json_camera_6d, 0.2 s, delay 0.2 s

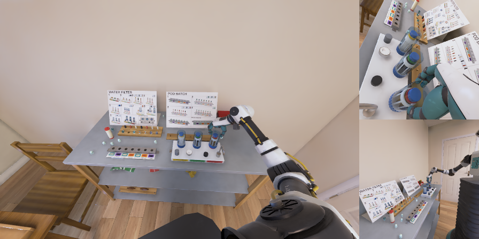R 232 91 763, 1 77 64, -89 -29 36, 49, tips 15 15 124, 23 79 125, 6 78 125, -10 41 57, -22 41 51. Base. Head -22 40. Camera 723, 0 -76 -64
{"arm": {"position": [0.232, 0.091, 0.763], "rotation": [-0.457, 0.574, -0.679, -0.889, -0.288, 0.356], "gripper": 0.049, "thumb": [0.015, 0.015, 0.124], "index": [0.023, 0.079, 0.125], "middle": [0.006, 0.078, 0.125], "ring": [-0.010, 0.041, 0.057], "little": [-0.022, 0.041, 0.051]}, "base": [0.000, 0.000, 0.000], "head": [-0.386, 0.698]}

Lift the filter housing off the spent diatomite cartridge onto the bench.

{"arm": {"position": [0.231, 0.089, 0.764], "rotation": [0.016, 0.643, -0.765, -1.000, 0.016, -0.008], "gripper": 0.034, "thumb": [0.018, 0.051, 0.114], "index": [0.022, 0.060, 0.121], "middle": [0.006, 0.061, 0.120], "ring": [-0.010, 0.043, 0.056], "little": [-0.022, 0.042, 0.051]}, "base": [0.000, 0.000, 0.000], "head": [-0.387, 0.698]}
